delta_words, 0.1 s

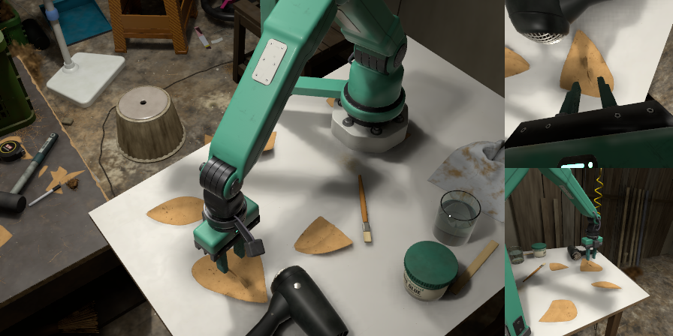R -69 879 573, 0 100 0, -68 0 -73, 32. Camera 937, -3 74 67, 100 3 0

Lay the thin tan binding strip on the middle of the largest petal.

R up 45 tipaway 0
